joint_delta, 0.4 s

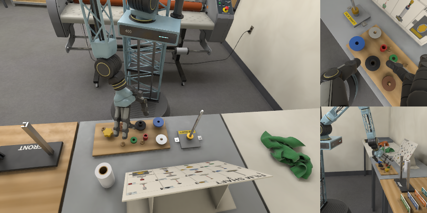R joints 16 44 14 126 91 22 -70, 628 105 78, 23 50 -83, 90 -43 -1, 72, tips 0 -49 176, 30 123 158, 0 46 178, -30 124 158. Torso joints 579. Base. Camera 1073 194 701, -66 0 -75, -13 99 11

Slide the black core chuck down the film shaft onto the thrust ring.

R499538499492565498423497t500501501i500501499m500499500r500501500 B500500500
